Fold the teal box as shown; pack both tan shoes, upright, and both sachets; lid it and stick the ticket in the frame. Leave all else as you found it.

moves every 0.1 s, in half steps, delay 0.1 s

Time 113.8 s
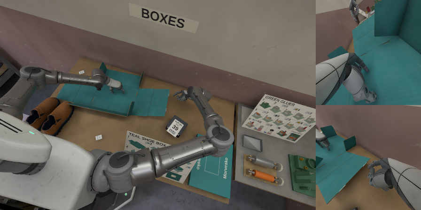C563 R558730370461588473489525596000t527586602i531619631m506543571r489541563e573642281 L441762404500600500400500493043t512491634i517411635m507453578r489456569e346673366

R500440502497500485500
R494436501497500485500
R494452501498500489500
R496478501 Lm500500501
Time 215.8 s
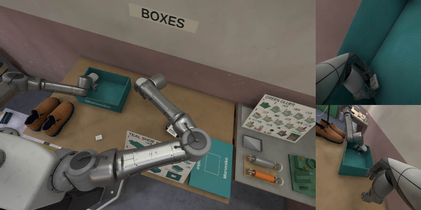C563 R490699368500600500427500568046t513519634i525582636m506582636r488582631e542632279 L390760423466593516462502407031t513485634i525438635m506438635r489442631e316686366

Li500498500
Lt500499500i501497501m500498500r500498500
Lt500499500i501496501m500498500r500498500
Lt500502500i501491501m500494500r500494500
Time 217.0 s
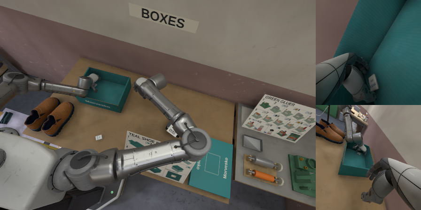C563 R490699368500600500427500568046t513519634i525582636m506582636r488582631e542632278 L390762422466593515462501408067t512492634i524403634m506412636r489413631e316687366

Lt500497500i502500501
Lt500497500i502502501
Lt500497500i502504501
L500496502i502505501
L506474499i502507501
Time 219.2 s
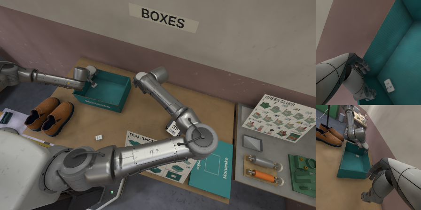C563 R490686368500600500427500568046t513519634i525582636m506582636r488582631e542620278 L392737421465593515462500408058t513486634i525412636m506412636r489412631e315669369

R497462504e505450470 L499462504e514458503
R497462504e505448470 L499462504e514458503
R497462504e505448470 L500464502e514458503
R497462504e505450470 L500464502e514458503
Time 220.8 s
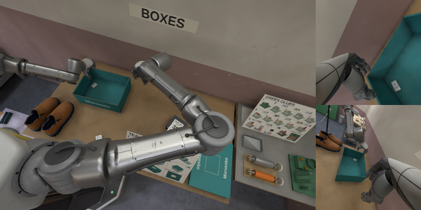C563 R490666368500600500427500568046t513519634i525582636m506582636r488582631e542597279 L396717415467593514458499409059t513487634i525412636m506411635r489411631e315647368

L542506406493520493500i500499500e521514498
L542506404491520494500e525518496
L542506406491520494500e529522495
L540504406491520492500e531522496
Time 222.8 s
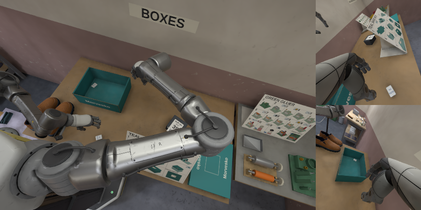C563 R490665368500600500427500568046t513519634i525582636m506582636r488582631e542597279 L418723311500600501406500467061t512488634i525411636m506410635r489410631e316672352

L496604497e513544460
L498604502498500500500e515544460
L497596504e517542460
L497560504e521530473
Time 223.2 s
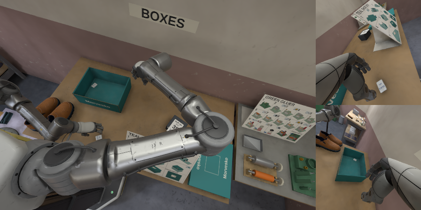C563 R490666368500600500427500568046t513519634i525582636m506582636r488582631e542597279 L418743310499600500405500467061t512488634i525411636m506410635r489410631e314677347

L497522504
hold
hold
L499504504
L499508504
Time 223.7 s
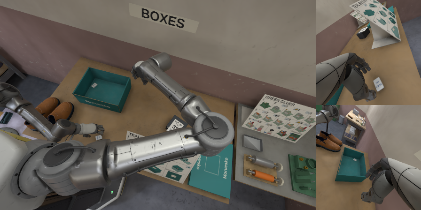C563 R490665368500600500427500568046t513519634i525582636m506582636r488582631e542597279 L418747310500600500406500467061t512488634i525411636m506410635r489410631e314680344

L501530506
L505552507
L505556507
L501548504e526522478
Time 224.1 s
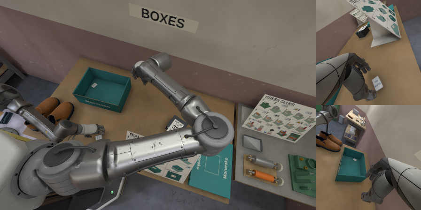C563 R490665368500600500427500568046t513519634i525582636m506582636r488582631e542597279 L418753311500600500406500467061t512488634i525411636m506410635r489410631e314682342

L500542502e524520480
L498536502e522520480
L497522504e521514486
Le520510491
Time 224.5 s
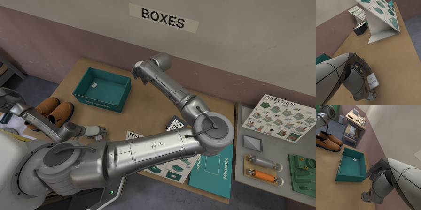C563 R490665368500600500427500568046t513519634i525582636m506582636r488582631e542597279 L419762311500600500406500467061t512488634i525411636m506410635r489410631e315685338

hold
hold
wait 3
L497502504
hold
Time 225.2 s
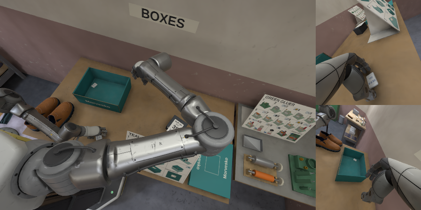C563 R490665368500600500427500568046t513519634i525582636m506582636r488582631e542597279 L419763311500600500406500467061t512488634i525411636m506410635r489410631e315685338

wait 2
Lt501496500i500503500m500504500r500504500
Lt501495500i500505500m500505500r500505500
Lt501495500m500505500r500505500
Lt501496500i500505500m500505500r500505500
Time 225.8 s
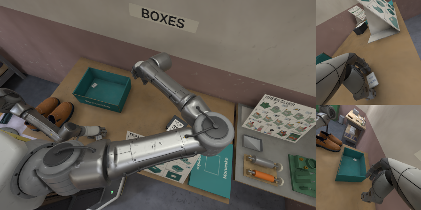C563 R490665368500600500427500568046t513519634i525582636m506582636r488582631e542597279 L419762312500600500406500467053t513484634i525415636m506415636r489415631e315685338

Lt501496500i500505500m500505500r500505500
Li500505500m500505500r500505500
Lt501496500i500505500m500505500r500505500
Lt501496500i500505500m500505500r500505500
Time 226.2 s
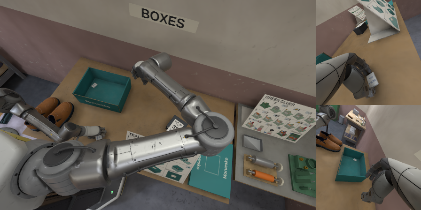C563 R490665368500600500427500568046t513519634i525582636m506582636r488582631e542597279 L419762312500600500406500467044t514480634i525420636m506420636r489420631e315685338

Li500505500m500505500r500505500
Lt500499500i500501500m500501500r500505500
Lt500495499i500502499m500501499r500504500
Lt501490499i500504499m500502499
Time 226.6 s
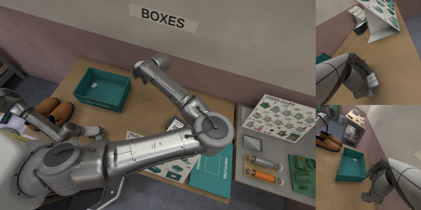C563 R490665368500600500427500568046t513519634i525582636m506582636r488582631e542597279 L419762312500600500406500467041t514480634i525423636m506423636r489426631e315685338

Lt501491499
Lt500491499i499505499m500504499r500501500
Lt500492499i499506499r500502500
Lt500491499
Lt500491498m500504499
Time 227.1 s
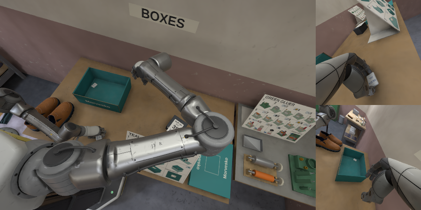C563 R490665368500600500427500568046t513519634i525582636m506582636r488582631e542597279 L419762312500600500406500467038t514478634i525423635m506423635r489429631e315685338

L500492502
L498470502t500491498
L497446504t500494499i500505499r500501500e519490518
L499428504t500495500m500503500e522484526
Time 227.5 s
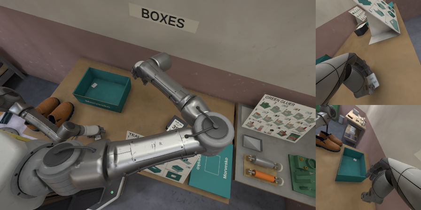C563 R490665368500600500427500568046t513519634i525582636m506582636r488582631e542597279 L419757312500600500406500467031t515473633i524426635m507425635r489430631e315684339

L500416502t500494500e525482529
L498406502t500493499r500501500e529480532
L499402508t500492499i500504500m500503500r500502500e535478533
L503404515t501492498m500504499e542476536
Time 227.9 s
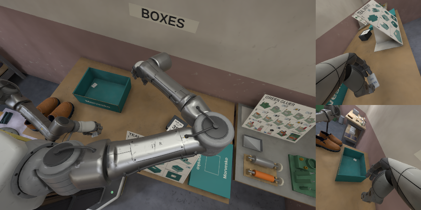C563 R490665368500600500427500568046t513519634i525582636m506582636r488582631e542597279 L419737312500600500406500467030t515473634i525427635m507426635r489431631e314677347

L512414533500496502500t501492498i499505499r500502500e554472538
L522430557503490505500t501491498i499505499m500505499r500502500e562472538
L531454577505486505500e567474533
L537482588505482505500e568480527
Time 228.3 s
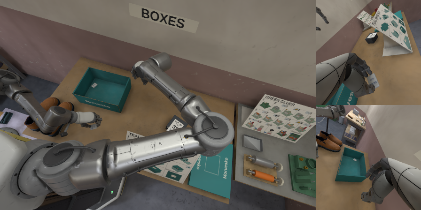C563 R490665368500600500427500568046t513519634i525582636m506582636r488582631e542597279 L422719321499600502407499462030t515474634i525428635m507427635r489433631e318669356

L537498596505482505500
L531506599507482505500
L510508599509480506500
L482510596509476508500e523488510
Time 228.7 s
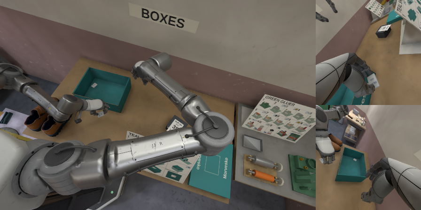C563 R490665368500600500427500568046t513519634i525582636m506582636r488582631e542597279 L429718341493600505414497450029t515474634i525428635m507427636r489434631e325663361

L457510590509474508500e506486509
L440508583511474508500e493492505
L431508579511474508500e487494502
L433506579511474508500e489492502
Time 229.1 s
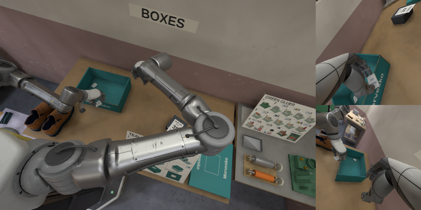C563 R490665368500600500427500568046t513519634i525582636m506582636r488582631e542597279 L417719362485598510427496432029t515474634i525429635m507427636r489434631e317658363

L436504582509474508500e493490505
L438506582508474510500e495490505
L442506585508476510500e499490506
L446502584509478508500e501488506
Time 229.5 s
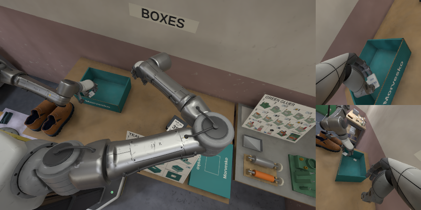C563 R490665368500600500427500568046t513519634i525582636m506582636r488582631e542597279 L405719378477597513440496420029t515474634i525429635m507427636r489434631e311656363

L446502584509478508500e502488509
L448502584509478508500e506488509
L450502584509480508500e510488510
L452500585507480507500e512488510
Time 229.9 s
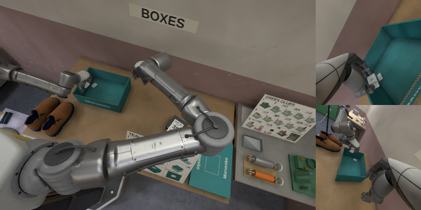C563 R490665368500600500427500568046t513519634i525582636m506582636r488582631e542597279 L393719396469594514455498411029t515474634i525429635m507427636r489434631e307652364

L463502566505484505500e515492509
L484502534
hold
hold
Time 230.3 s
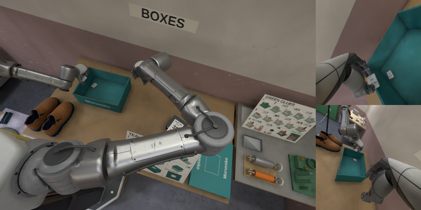C563 R490665368500600500427500568046t513519634i525582636m506582636r488582631e542597279 L387718407465593514463500407029t515474634i525429635m507427636r489434631e307649365

hold
hold
hold
L497506504
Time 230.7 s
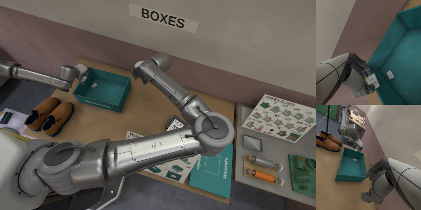C563 R490665368500600500427500568046t513519634i525582636m506582636r488582631e542597279 L387718406465593514463500407029t515474634i525429635m507427636r489434631e307649365

hold
hold
hold
L500538502
L500572502
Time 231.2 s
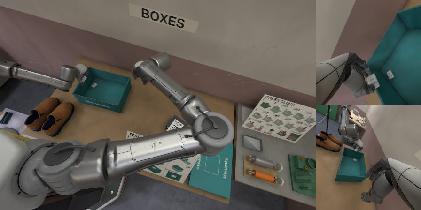C563 R490665368500600500427500568046t513519634i525582636m506582636r488582631e542597279 L387719407465593514463500407029t515474634i525429635m507427636r489434631e307651365

L499586504
L499584504e533538486
L498586500e533536486
L498584502e532540481
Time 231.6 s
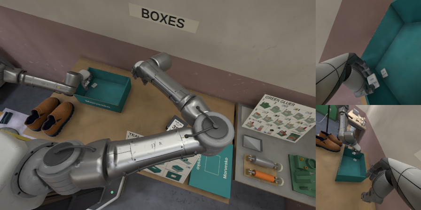C563 R490665368500600500427500568046t513519634i525582636m506582636r488582631e542597279 L386735407465593514463499407029t515474634i525429635m507427636r489434631e310658362

L500584502t503490498i500503500e534542480
L500582502e534540480
L498568502e530534481
L498552502e525526484
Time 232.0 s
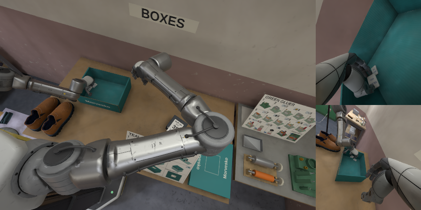C563 R490665368500600500427500568046t513519634i525582636m506582636r488582631e542597279 L386752407465593514463499407029t515474634i525428636m507427636r489434631e316666358

L500542502e522518490
L500534500
L500520500
Lt500497500i500504499m500502500r500502500
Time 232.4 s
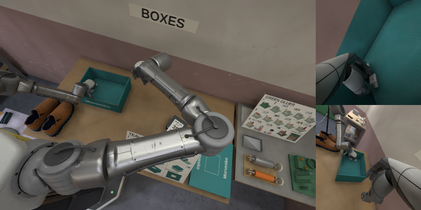C563 R490665368500600500427500568046t513519634i525582636m506582636r488582631e542597279 L386760407465593514463500407022t516468633i525430636m507430635r489434631e319670355

L498514502t500496500i500505499m500502500
Lt500496500
Lt500496500
Lt499502500i500499500m500496500r500494501
Lt498511501i500488501m500486501r500484501
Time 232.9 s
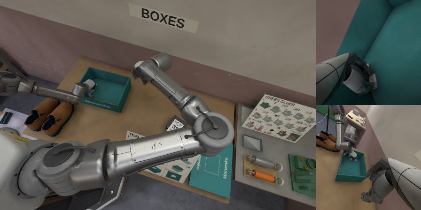C563 R490665368500600500427500568046t513519634i525582636m506582636r488582631e542597279 L387760407465593514462500407018t516467633i525432635m507433635r489436631e319670355

Lt497518501i500482501m500482501r500479500
Lt497520501i500481500m500484500
Lt496522501i500490499r500490499
Lt497520500
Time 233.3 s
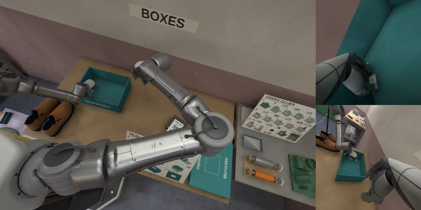C563 R490665368500600500427500568046t513519634i525582636m506582636r488582631e542597279 L387760407465593514462500407042t515474633i525415636m507416636r489416632e320670355

Lt499505500
Lt500497500
hold
hold
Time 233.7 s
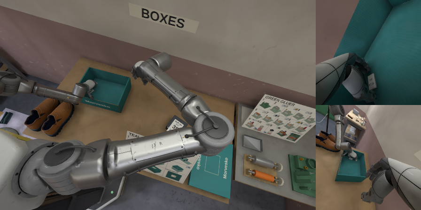C563 R490665368500600500427500568046t513519634i525582636m506582636r488582631e542597279 L387761406466593513463500407061t512490634i525412635m507412635r489412631e319670355

Lt500498500i500501501
L499502504
L504478501
L510450500
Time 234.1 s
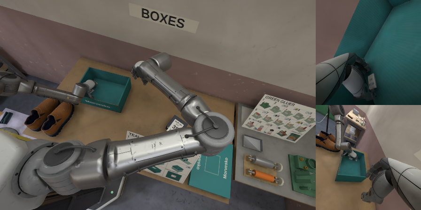C563 R490665368500600500427500568046t513519634i525582636m506582636r488582631e542597279 L387761406466593514463500407058t513486634i525412636m507412635r489412631e319670355

L512434500e496470524
L510426502e495464528
L506412503i500500499e491458527
L500402502e487454528
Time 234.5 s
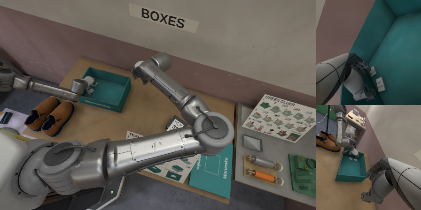C563 R490665368500600500427500568046t513519634i525582636m506582636r488582631e542597279 L389744406466593514462500407057t513486634i525413636m507412635r489412631e314662360

L497396504e491452529
L497398504e495452528
L499398504e501450529
L499404504e505452527
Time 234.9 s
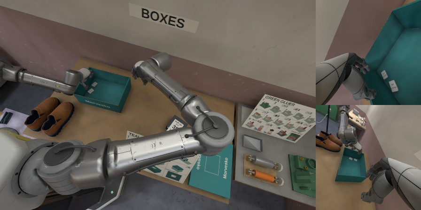C563 R490665368500600500427500568046t513519634i525582636m506582636r488582631e542597279 L389724406466593515462501407057t513486634i525413635m507412635r489412631e309653364

L497442504
L499484504
hold
hold
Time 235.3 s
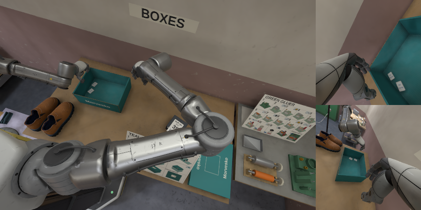C563 R490665368500600500427500568046t513519634i525582636m506582636r488582631e542597279 L389710405466593514462500407057t513486634i525413635m507412635r489412631e307647367

B499500500
L497504504 B491497500
B477491500
B463485502
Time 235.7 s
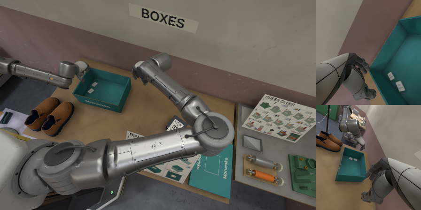C563 R491666366500600499427500569046t513519634i525582636m506582636r488582631e543597273 L390711405465593514462500408057t513486634i525413635m507412635r489412631e308646364

B456482504
B460484503
B473489501
hold
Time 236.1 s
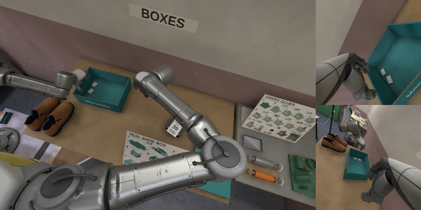C563 R493665348500600501427499568046t513519634i525582636m506582636r488582631e545597259 L391709385465593514463500407057t513486634i525413635m507412635r489412631e308646348

hold
hold
hold
hold
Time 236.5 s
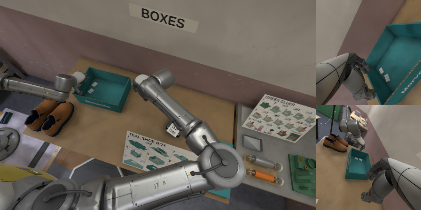C563 R492666349500600499427501568046t513519634i525582636m506582636r488582631e545598259 L391711386465593513463499407057t513486634i525413635m507412635r489412631e310646346

hold
hold
hold
hold
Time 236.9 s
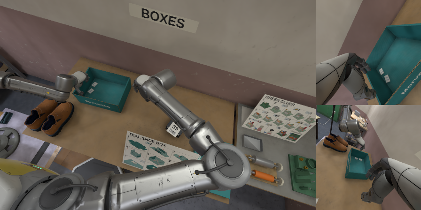C563 R493665346500600500427500568046t513519634i525582636m506582636r488582631e545597257 L392709384465593514462500407057t513486634i525413635m507412635r489412631e309646346

hold
R504510511 L504510509 B500500500
R504518503e506502465 L504518503e517516505
R498530498e506518465 L498530498e515532505
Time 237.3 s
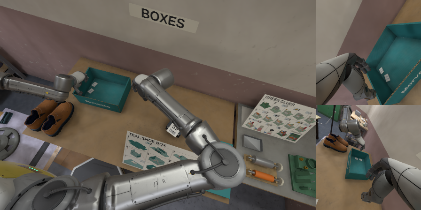C563 R493666347500600500427500568046t513519634i525582636m506582636r488582631e545598257 L391711385465593514463500407057t513486634i525413635m507412635r489412631e310648345

R494542497e506532469 L496542497e518544503
R491546502e505534470 L493550503e520546504
R493544505e505532470 L495548505e521544506
R497534506e506524469 L499534506e521536506
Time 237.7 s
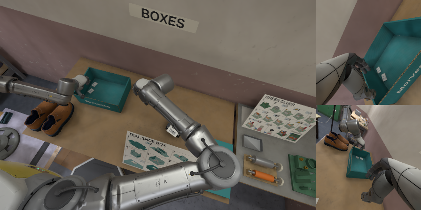C563 R493674346500600500427500568046t513519634i525582636m506582636r488582631e545605257 L391718384465593514463500407057t513486634i525413635m507412635r489412631e309655345

R499518504500500500500 Le521518506
hold
R500504502
L498506502
